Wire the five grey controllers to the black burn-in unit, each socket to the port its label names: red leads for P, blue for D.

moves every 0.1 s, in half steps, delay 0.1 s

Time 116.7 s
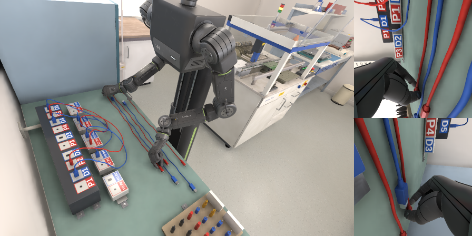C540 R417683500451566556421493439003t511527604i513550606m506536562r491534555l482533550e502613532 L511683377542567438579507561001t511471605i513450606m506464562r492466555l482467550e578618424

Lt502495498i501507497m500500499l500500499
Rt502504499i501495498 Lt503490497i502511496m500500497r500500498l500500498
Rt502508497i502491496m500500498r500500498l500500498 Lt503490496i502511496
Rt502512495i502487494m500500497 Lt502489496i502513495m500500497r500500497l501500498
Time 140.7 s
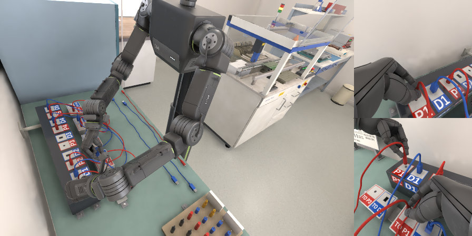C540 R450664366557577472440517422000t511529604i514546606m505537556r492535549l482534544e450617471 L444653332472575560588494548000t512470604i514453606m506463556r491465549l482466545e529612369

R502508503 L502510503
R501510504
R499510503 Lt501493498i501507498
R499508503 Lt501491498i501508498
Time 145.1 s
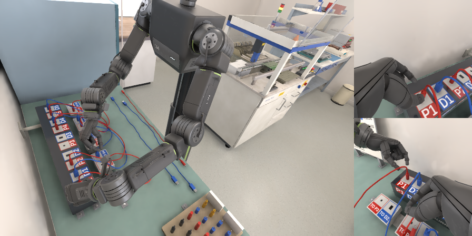C540 R450647365557577472439517422000t513533604i514542605m506537555r491535549l482534544e448616471 L447649327471573562588495547014t513479604i515442606m506463561r491465553l481466548e530610366

R511468491 L518490462507504510500i498500500e488468465
Rt499503500 L517514467508506512500e478462464
Rt500503499i501496499 L515532473507506510500r500501501l501500501
Rt501508497i502491497m500500499r500501499l501501499 L514536478506504508500
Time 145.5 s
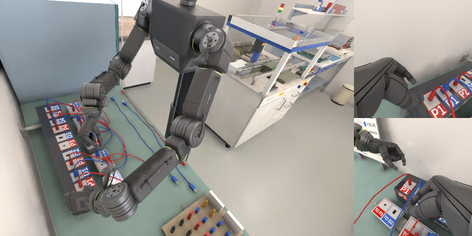C540 R452643363557577472439517422000t513534605i514544606m506536562r491533555l482532550e448616469 L450649321469569566590498544013t513479604i513442606m506463562r492466555l482467549e528605360

Rt501505498i501493498m500500497r500500497l501500498 L509528489
Rl501500498
Ri500495498m500500497r500500498l500500498 Ll500501501
Rr500501498 L502500503
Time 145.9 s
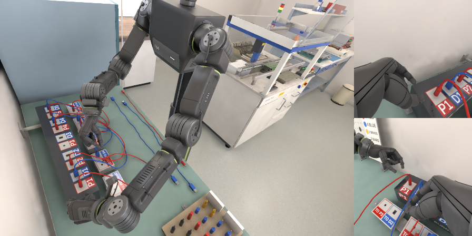C540 R452643363557577472439517422000t513533604i514542605m506536559r491534553l482533548e448616469 L451653319468567567590499544013t513479604i513442606m506463562r492466556l482467549e524602358

Rt500505498m500500498l500501499
Rt500505499i500499500m500501500
Rt500505499m500500501r500500501l500500501
Rm500500502
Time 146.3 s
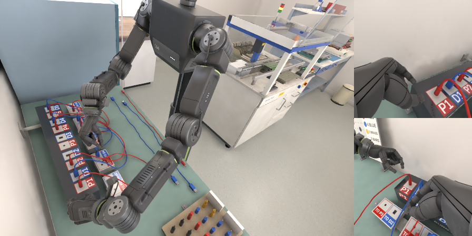C540 R452643363557577472439517422000t512532605i514541605m506537558r491535551l482533547e448616469 L451653319468567567590499544013t513479604i513442606m506463562r492467556l482468550e524602358

Rt501506498i501496499m500500501
R501498504499498503500t501504498i501498499
R504500507498496508500t500497499i500505500m500500501r500500501l501500501
R506500508497490517500t500490500i499512500m500500503r500500502
R507502510496486522500t500489500i498513500l500500501
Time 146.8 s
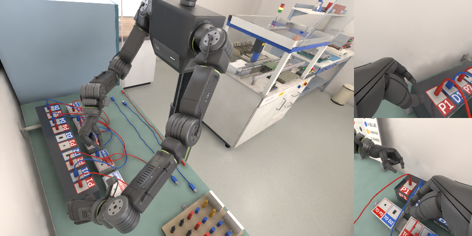C540 R452643364556578473440516422000t513533604i515544605m506537559r491534553l482533548e448616469 L451653319468567567590499544013t513479604i513442606m506463562r492467556l482468550e524602358

R508502512496482529500i499509500r500500502l500500502
R509504513495478535500t500496500i499504500
R509506513492474539500
R509506513493472541500
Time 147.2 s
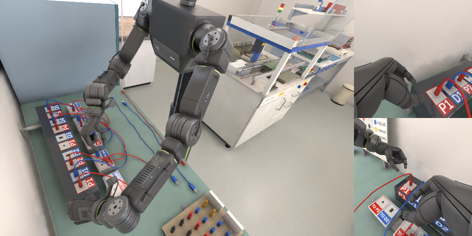C540 R453644365547585475445506417011t512523604i513556605m506537562r491534555l482533550e447616471 L451653319468567567590499544013t513479604i513442606m506463562r492467556l482468550e524602358

R509506513493470541500
R509506513493470541500t500501500
R510506515493470541500
R510508515493470541500
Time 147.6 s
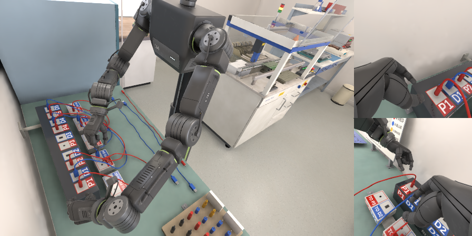C540 R453645366531593478459492409011t512523604i513556605m506537562r491534555l482533550e444615473 L451653319468567567590499544013t513479604i513442606m506463562r492467556l482468550e524602358

R510506515492470542500
R510506515493468541500
R509508513493468541500
R507508514493468541500
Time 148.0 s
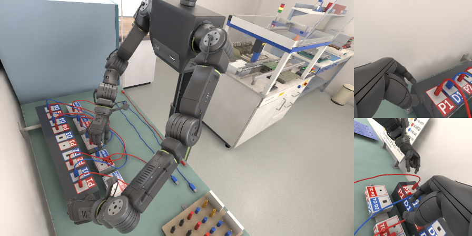C540 R454647369511597478480480404011t513523604i513556605m506537562r491534555l482533550e441614475 L451653319468567567590499544013t513479604i513442606m506463562r492467556l482468550e524602358

R509510513493470541500
R508510516493470541500
R510510515493468541500
R508510516493468541500
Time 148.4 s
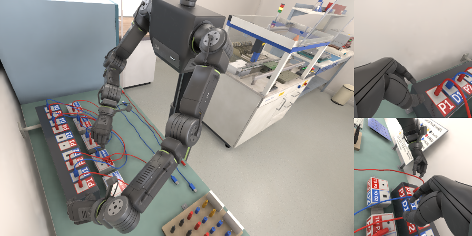C540 R455648370495597475499475403011t513523604i513556605m506537562r491534555l482533550e440614477 L451653319468567567590499544013t513479604i513442606m506463562r492467556l482468550e524602358

R507510514493468541500
R507512514493468541500
R507514514493468541500
R507516517493468541500
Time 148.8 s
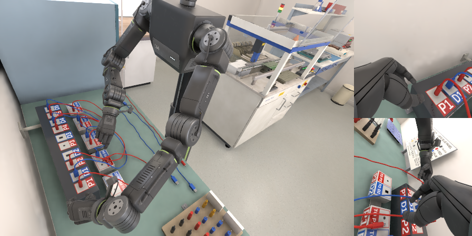C540 R456650372477592469524474406011t513523604i513556605m506537562r491534555l482533550e436612479 L451653319468567567590499544013t513479604i513442606m506463562r492467556l482468550e524602358

R507516517493468541500
R508518516493468541500
R507522517493468541500
R506526516492468539500
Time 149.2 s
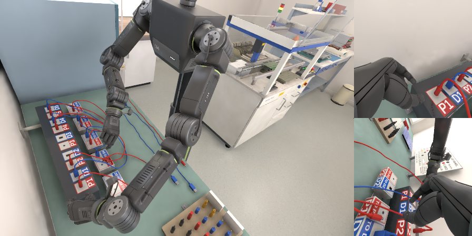C540 R456653374463584460545479413011t513523604i513556605m506537562r491534555l482533550e434611481 L451653319468567567590499544013t513479604i513442606m506463562r492467556l482468550e524602358

R506528516493468536500
R506532516495470535500
R504538514496472529500
R502544513496476527500
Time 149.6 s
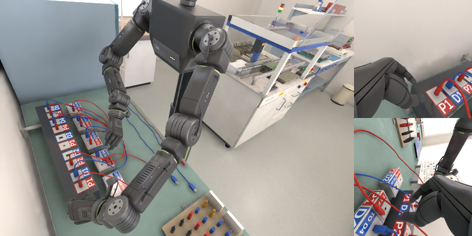C540 R457656375456576452561485422011t513523604i513556605m506537562r491534555l482533550e433611482 L451653319468567567590499544013t513479604i513442606m506463562r492467556l482468550e524602358

R502548511496482519500
R501550509497488514500
R502542506
hold
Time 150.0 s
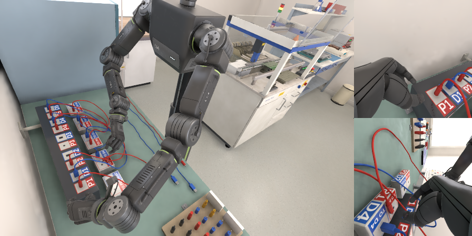C540 R457664376453568445571492430011t513523604i513556605m506537562r491534555l482533550e436612483 L451653319468567567590499544013t513479604i513442606m506463562r492467556l482468550e524602358

R502512503
hold
hold
hold
